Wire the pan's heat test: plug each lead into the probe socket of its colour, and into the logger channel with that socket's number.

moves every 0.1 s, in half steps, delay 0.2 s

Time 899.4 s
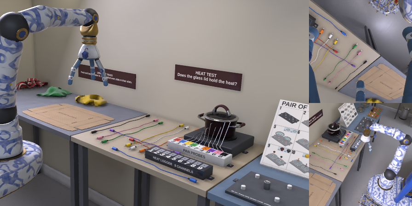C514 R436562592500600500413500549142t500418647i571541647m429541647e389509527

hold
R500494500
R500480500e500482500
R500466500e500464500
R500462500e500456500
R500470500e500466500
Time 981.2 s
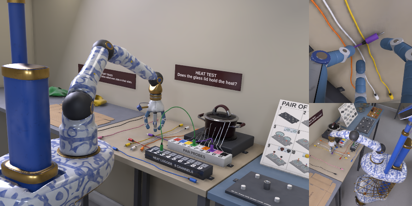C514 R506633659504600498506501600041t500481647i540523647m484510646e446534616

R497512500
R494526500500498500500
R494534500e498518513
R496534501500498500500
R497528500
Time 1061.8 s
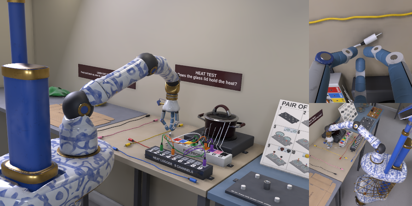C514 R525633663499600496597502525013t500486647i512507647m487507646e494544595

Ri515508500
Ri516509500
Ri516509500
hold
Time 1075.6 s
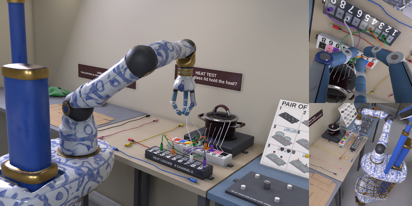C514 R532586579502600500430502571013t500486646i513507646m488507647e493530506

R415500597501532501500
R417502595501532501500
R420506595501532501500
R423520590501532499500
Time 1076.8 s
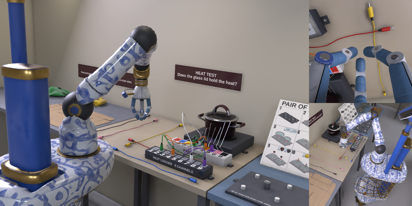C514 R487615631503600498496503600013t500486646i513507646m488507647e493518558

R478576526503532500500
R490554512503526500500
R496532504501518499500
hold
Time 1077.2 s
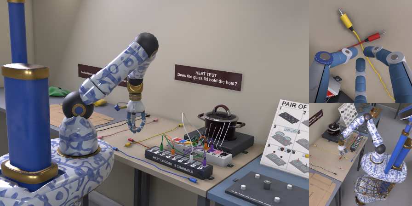C514 R482631637503600497518502598013t500486646i513507646m488507647e494524571

R500504500
hold
hold
Rt500495500i510506500m496502500
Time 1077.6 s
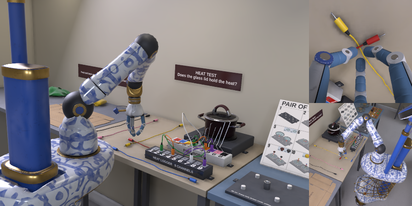C514 R482633637503600498522502598013t500486646i513507646m488507647e494524572

Ri513508500
Ri513508500
Ri515509501
Ri517510500
Ri514508500
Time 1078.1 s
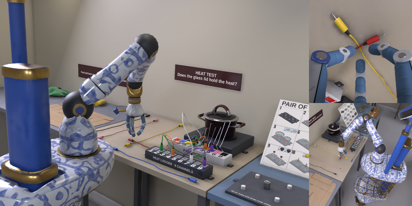C514 R482633637503600498522502598026t500481646i523513646m484509646e494524572

hold
hold
hold
R499512501
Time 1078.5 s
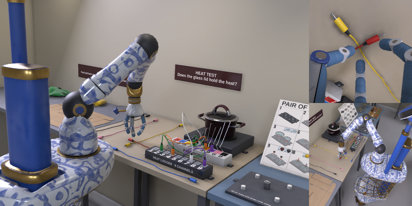C514 R482633637503600498522502598040t500481646i539523646m484509647e494524572

R497524503500502500500e510518510
R496532504
R497532503
R496526501
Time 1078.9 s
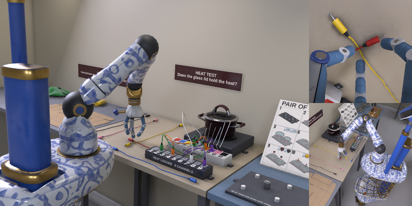C514 R481636637503600497522502597040t500481646i540523646m484509647e495527574

R499516499
R500508500i501500500
hold
Ri501500501
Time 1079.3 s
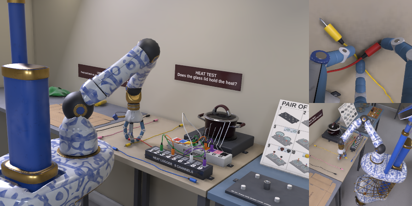C514 R481641637503600498522502597041t500481646i541523646m484509647e496529576

hold
Ri500501501
Ri499501501
Rt500511500i500501500m509495500
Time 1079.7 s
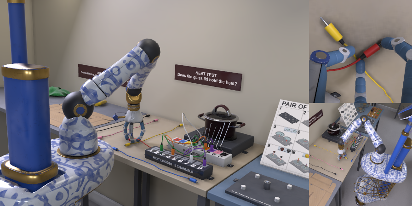C514 R481641638503600498522502597041t500481646i541523647m484509647e496529576

Ri498500500
Ri498500499
Rt500504500i497499498
hold
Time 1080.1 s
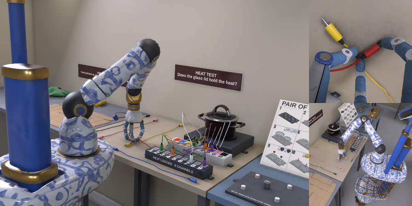C514 R481641638503600498522502597032t500488646i541524647m489507647e496529576

hold
Ri500500501
Ri502500502
Ri504501503
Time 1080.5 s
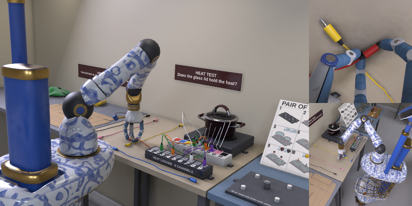C514 R481641638503600498522502597026t500492647i539523646m492505647e496529576

Ri505501503
hold
Ri502501500
Ri501501499
R500500500504500504500i500501497
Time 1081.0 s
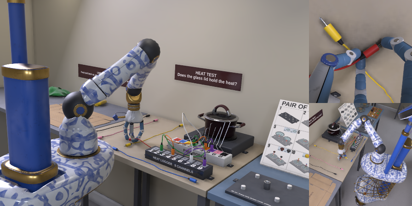C514 R481641637503600498523501597028t500492647i542523648m492505647e496529576

R500498497518500519500i499501496
R503494494532500536500i498500498
R506492492544500549500i499500500e581562365
R507492493552500555500e591608340
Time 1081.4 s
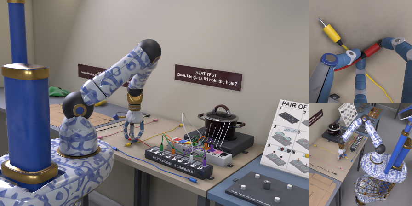C514 R481641637494600506523496597027t500492647i541524645m492505647e501531567

R507490496555502558500i500499502e578650332
R507490496555502555500e552682343
R506494497550502549500
R504496499540500539500
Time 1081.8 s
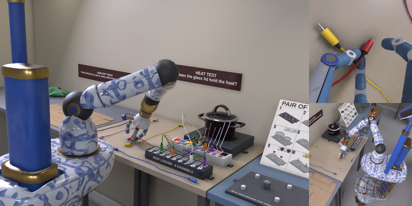C514 R481639637462586535528475593027t500492647i541524646m492505647e514549542

R503498500522500523500
hold
R500500500501500501500
hold
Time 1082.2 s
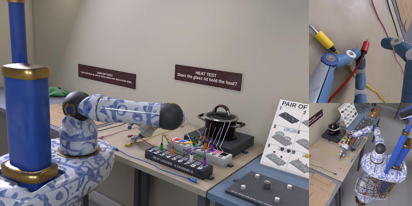C514 R482638637441559555538459583027t500492647i541523647m492505647e517579523

hold
hold
R501500499508500509500
R504500496515500516500
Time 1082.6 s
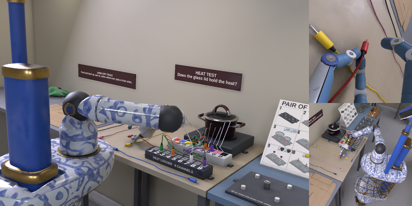C514 R482638637441559556538459583027t500492647i541523647m492505647e517580523

R504500496512500513500
hold
hold
hold
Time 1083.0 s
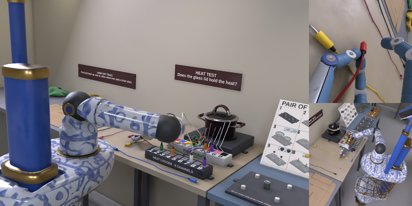C514 R482638636437549560541456580027t500492647i541523647m492505647e515589519

Ri492496500
Ri487493502
Ri490494504
Ri489494503
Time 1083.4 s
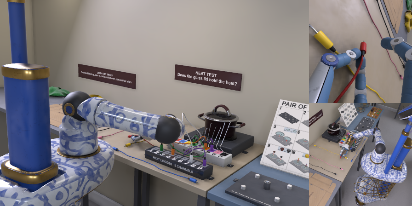C514 R482638636437550560541456580025t500492647i538522647m492505647e515589519

Ri487492500
Ri484491498
Ri483490497
Ri487493497
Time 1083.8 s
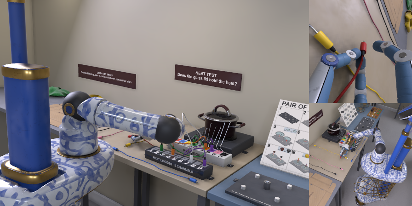C514 R482638636437550560541456580016t500492647i526515650m492505647e515589519

hold
Rm501499500
Ri494497498m502499500
Ri492496496m503499499
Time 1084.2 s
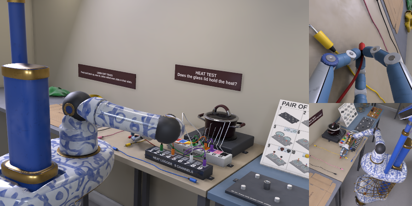C514 R482638636437550560541456580004t500492647i511506648m492504647e515589519

Ri491495495m505498498
Rt500502499i490494494m506499497
Ri490494494m507499497
Rt500503499i490494494m508500497
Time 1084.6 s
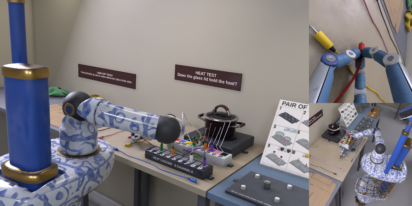C514 R482638636437550560541456580003t500491647i509505647m492503647e515589519

R500496500
R500488500
R499476501499500499500
R491460505496500496500
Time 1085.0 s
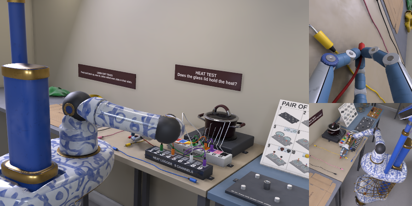C514 R482637636437550560541456580002t500491647i509505647m492504647e515588519

R481448512490500490500
R463446524479500478500e510376554
R444450537470500468500e499332595
R431452546464500462500e472308628
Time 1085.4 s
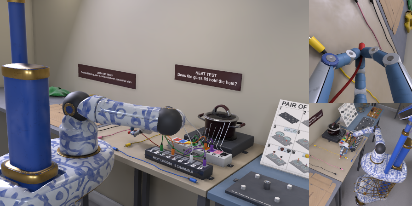C514 R480630637439554558540458581002t500491647i509505647m492504647e516579521

R425454549461500459500e439310645
R424454550460500458500e410334652
R425452552459500456500e390368648
R426452553459500456500e382406642
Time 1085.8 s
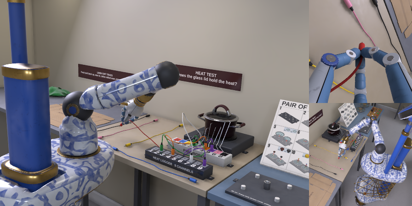C514 R467620646457580541530470591002t500491647i509505647m492504647e511541546

R426454553460500458500e383442635
R425456552463500458500e387474631
R429460548466500461500
R445470535474500470500
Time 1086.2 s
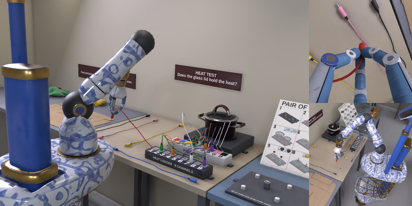C514 R450610658489599510523493597002t500491647i509505647m492504647e482519583

R465482522485500481500
R486494508492500491500
hold
hold
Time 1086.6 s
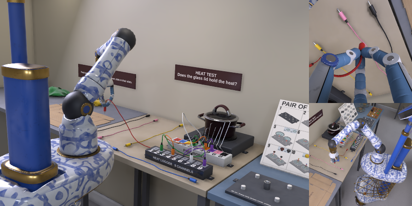C514 R441604663507600494523504597002t500491647i509505647m492504647e470521595

R500500500
hold
R501498499500496500500
R510492493501490501500
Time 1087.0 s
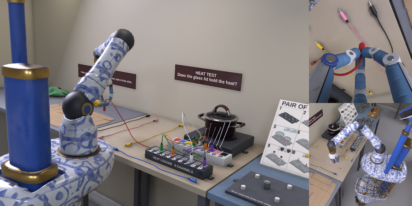C514 R440604664508599493523505597002t500491647i509505647m492504647e469521597

R523484481500482503500
R546480462498466504500
R565478447500450506500e550480431
R581484431500438506500e562484414
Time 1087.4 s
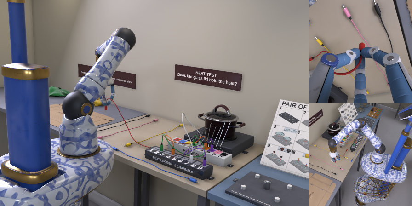C514 R443602661507600494513505599002t500491647i509505647m492504647e471520594

R590490423500430506500e563490404
R594496422500428506500e562498400
R594498422500428506500e562510400
R594500422498428504500e559520400
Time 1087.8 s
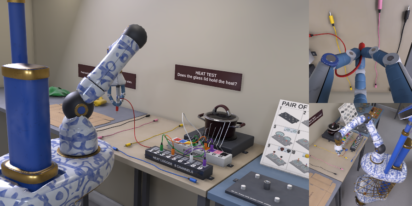C514 R464599644505600498461504592002t500491647i509505647m493504647e486516571

R593500420498428504500e557530397
R594500422500428503500e552540395
R596500421501428501500e547548395
R594502422501428501500
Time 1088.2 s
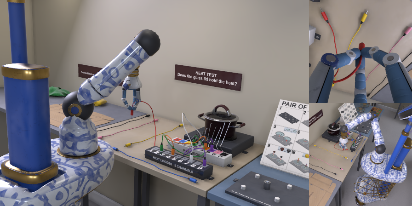C514 R484599628503600501420501559002t500491647i509505647m493504647e498522548

R590500420501428501500
R586500416503428500500
R580502413503430500500e514562404
R572504410504432499500e507566408
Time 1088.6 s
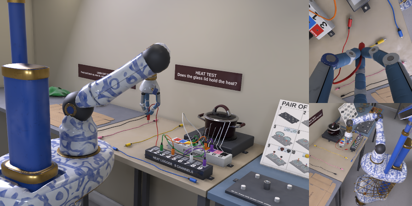C514 R501599613500600504401500517002t500491647i509505647m493504647e504531532

R562514414503432497500e499566415
R552534424503430497500
R540556440503432497500
R527570461503440497500
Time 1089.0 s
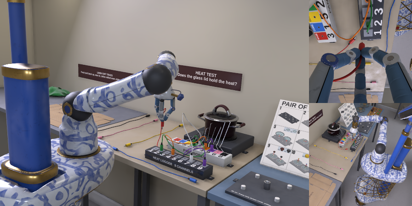C514 R517602593498600508408501461002t500491647i509505647m493504647e505548507

R513570479503450497500
R506558492503462497500e506550486
R502542496503472497500
R500528497501482499500
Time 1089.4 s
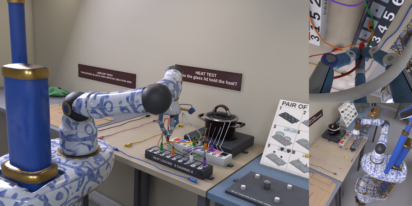C514 R521615587496600509427504432002t500491647i509505647m493504647e505558502

R500516500500490500500
hold
hold
hold
